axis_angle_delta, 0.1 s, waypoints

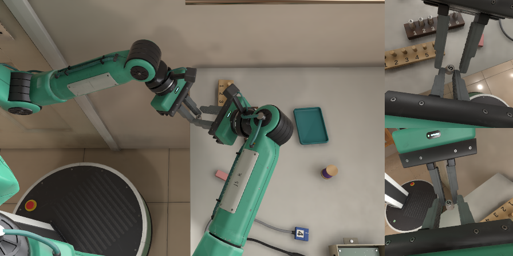R 519 -172 107, -25 75 -61, 94 33 1, 30. L 511 -152 89, 21 -57 -79, -94 -34 0, 15. Camera 270 -414 870, 25 28 -92, 74 -67 0

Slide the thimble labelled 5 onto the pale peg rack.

right position: -0.1 -4.0 2.5; rotation: -0.79 -0.54 -0.29 0.1
left position: 1.4 0.1 -0.2; rotation: -0.97 0.24 0.00 0.5; gripper: 1.0
